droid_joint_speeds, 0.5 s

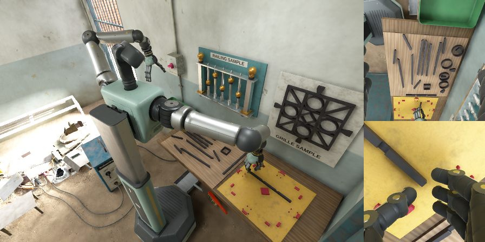R joints 81 87 -113 95 -59 -3 -29, 356 -573 73, -1 -1 -100, -58 81 0, 18, tips 0 -18 145, 23 17 147, 0 17 147, -23 16 147. L joints -17 135 39 119 -63 46 -34, 444 244 488, 5 -17 -98, 98 -17 8, 126, tips 0 76 145, 23 -74 147, 0 -74 147, -23 -74 147. Torso joints 839. Base. Camera -403 -732 1058, 57 53 -63, 61 -78 -10

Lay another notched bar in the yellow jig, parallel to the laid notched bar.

[-0.04, -0.18, 0.03, 0.36, -0.03, -0.22, 1.61, 0.86, 0.000, 0.000, 0.000, 0.000, 0.000, 0.000, 0.000, 0.000, 0.000, 0.000, 0.000, 0.000, 0.00, 0.00, 0.00, 0.00, 0.00, 0.00, 0.00, 0.00, 0.000, 0.000, 0.000, 0.000, 0.000, 0.000, 0.000, 0.000, 0.000, 0.000, 0.000, 0.000, 0.000, 0.000, 0.000, 0.000]
